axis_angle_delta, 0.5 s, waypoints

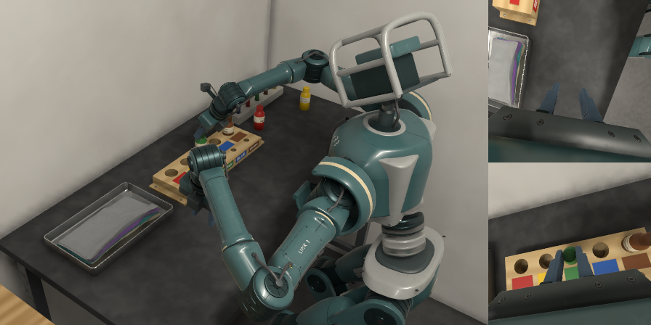R 588 -7 105, 55 -4 -84, -4 -100 2, 23. L 307 361 171, 17 -20 -96, -98 1 -18, 38. Base. Camera -274 1147 1031, 42 -69 -58, -84 -54 4

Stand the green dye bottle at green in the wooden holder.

right position: 0.0 0.0 -1.2; gripper: 1.9
left position: 0.0 0.0 0.0
base: 0.0 0.0 0.0
